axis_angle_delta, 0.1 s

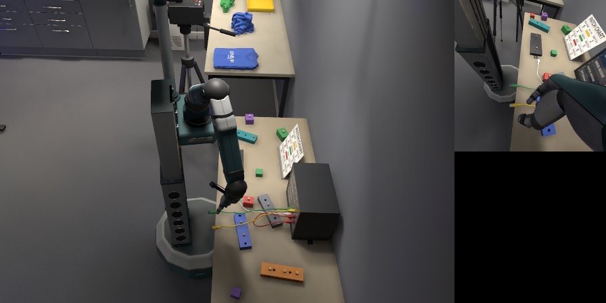R 112 -416 198, -48 -15 -86, 53 73 -43, 15, tips 15 26 124, 15 68 126, 7 44 75. Base. Camera 0 -1227 1423, 11 68 -73, 99 -14 2

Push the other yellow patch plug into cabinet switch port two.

position: 0.0 1.0 -1.5; rotation: 0.46 -0.26 0.85 14.7; gripper: 1.5; thumb: 0.0 0.0 0.0; index: 0.0 0.1 0.0; middle: 0.0 0.0 0.0
base: 0.0 0.0 0.0
